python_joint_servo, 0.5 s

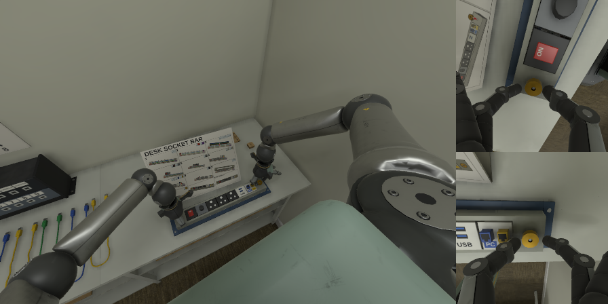R joints 72 60 -113 93 -53 -14 -149, 435 -410 70, 0 -5 -100, 1 -100 5, 30, tips 0 -25 145, 23 102 129, 0 23 147, -23 102 129. L joints 46 10 -70 73 -82 -46 149, 472 8 68, 4 0 -100, -99 -14 -4, 29, tips 0 24 145, 23 -99 132, 0 -22 147, -23 -103 129. Torso joints 918. Base. Head -30 50. Camera 123 -41 840, 55 -32 -77, -50 -87 0
right.servo_j([1.251, 1.046, -1.970, 1.620, -0.930, -0.236, -2.608])
right.gripper.move(0.030)
right.move_thumb(0.000, -0.025, 0.145)
right.move_index(0.023, 0.102, 0.129)
right.move_middle(0.000, 0.023, 0.147)
right.move_ring(-0.023, 0.102, 0.129)
left.servo_j([0.811, 0.171, -1.230, 1.272, -1.426, -0.795, 2.606])
left.gripper.move(0.029)
left.move_thumb(0.000, 0.024, 0.145)
left.move_index(0.023, -0.099, 0.132)
left.move_middle(0.000, -0.022, 0.147)
left.move_ring(-0.023, -0.103, 0.129)
torso.move(0.918)
base.move(0.000, 0.000, 0.000)
head.move(-0.524, 0.871)

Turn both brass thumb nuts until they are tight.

right.servo_j([1.263, 1.047, -1.997, 1.627, -0.905, -0.238, -2.808])
right.gripper.move(0.028)
right.move_thumb(0.000, -0.024, 0.145)
right.move_middle(0.000, 0.021, 0.147)
left.servo_j([0.812, 0.169, -1.229, 1.272, -1.429, -0.796, 2.612])
left.gripper.move(0.027)
left.move_thumb(0.000, 0.022, 0.145)
left.move_index(0.023, -0.102, 0.130)
left.move_middle(0.000, -0.020, 0.147)
left.move_ring(-0.023, -0.102, 0.129)
